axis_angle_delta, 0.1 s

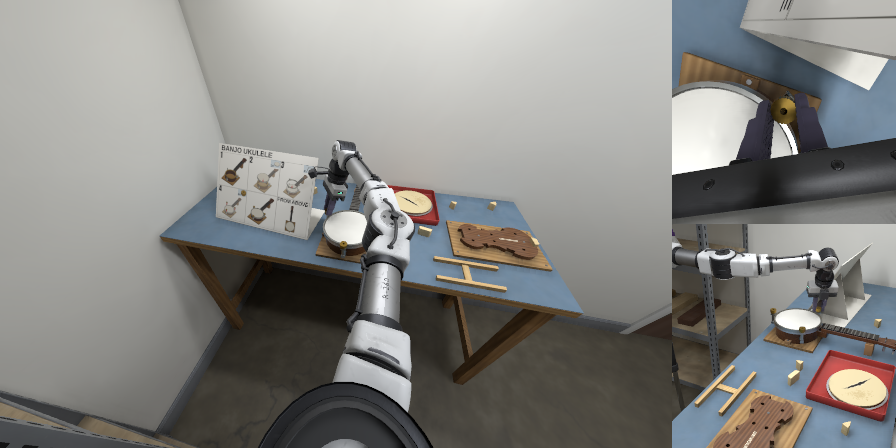R 913 99 93, -11 24 -96, 92 40 -1, 23. Base. Camera 253 8 606, 75 7 -66, 9 -100 0

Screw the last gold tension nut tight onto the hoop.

position: 0.1 0.0 0.0; rotation: -0.09 -0.03 -1.00 3.4; gripper: 0.0
base: 0.0 0.0 0.0
